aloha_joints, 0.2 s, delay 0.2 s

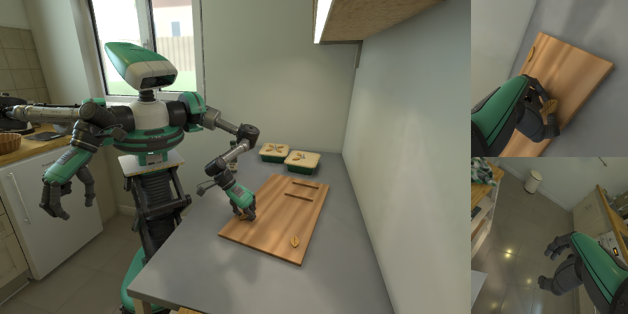R joints 127 51 -110 99 73 -101 105, 542 -304 229, 1 0 -100, 45 -89 0, 40, tips 15 20 124, 24 74 125, 6 74 125, -10 40 66, -22 39 59. L joints 72 40 -80 102 30 -94 71, 541 182 9, -8 28 -96, -96 -28 0, 13, tips 17 -27 107, 17 -66 107, 6 -43 74, -10 -40 66, -21 -39 60. Torso joints 243. Base. Camera 1144 -248 540, -78 50 -36, 54 84 0
[1.263, 0.691, -1.399, 1.778, 0.529, -1.633, 1.236, 0.14, 0.017, -0.027, 0.107, 0.017, -0.066, 0.107, 0.006, -0.043, 0.074, -0.010, -0.040, 0.066, -0.021, -0.039, 0.060, 2.213, 0.889, -1.929, 1.736, 1.267, -1.762, 1.833, 0.41, 0.015, 0.020, 0.124, 0.024, 0.074, 0.125, 0.006, 0.074, 0.125, -0.010, 0.040, 0.066, -0.022, 0.039, 0.059, 0.243, 0.000, 0.000, 0.000]

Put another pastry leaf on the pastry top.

[1.262, 0.692, -1.398, 1.779, 0.533, -1.634, 1.233, 0.11, 0.017, -0.029, 0.105, 0.017, -0.064, 0.106, 0.006, -0.043, 0.071, -0.010, -0.040, 0.063, -0.021, -0.039, 0.058, 2.214, 0.889, -1.928, 1.736, 1.267, -1.763, 1.833, 0.41, 0.015, 0.019, 0.124, 0.024, 0.074, 0.125, 0.006, 0.074, 0.125, -0.010, 0.040, 0.066, -0.021, 0.039, 0.059, 0.243, 0.000, 0.000, 0.000]
